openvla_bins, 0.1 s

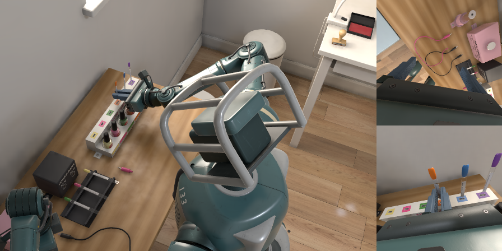R -247 -109 1529, -88 -10 47, 39 -71 59, 9. L -325 283 1022, -4 62 78, -42 -72 55, 110. Base. Camera 1234, 5 -62 -78

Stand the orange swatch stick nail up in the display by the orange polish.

128 129 129 128 128 128 14 128 128 128 128 128 128 255 128 128 128
